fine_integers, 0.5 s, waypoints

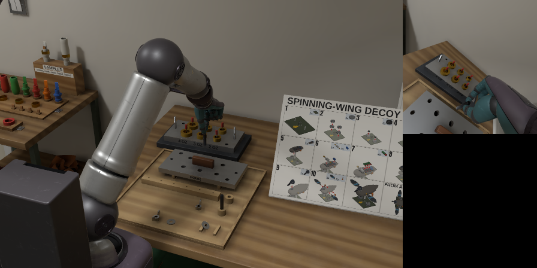R 662 -29 139, 3 0 -100, 100 4 3, 0, tips 15 35 124, 16 56 125, 6 45 63, -10 42 56, -22 42 51. Base. Camera -688 -551 943, 81 32 -49, 36 -93 -1
66158,-2859,13896,21646,22468,427,0,1545,3548,12390,1613,5567,12505,632,4483,6292,-1005,4182,5634,-2179,4151,5100,0,0,0

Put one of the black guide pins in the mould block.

79482,8424,13845,21503,22506,442,10,1646,4484,12100,1808,4664,12132,630,4518,6246,-1005,4228,5590,-2152,4188,5053,3,8,2
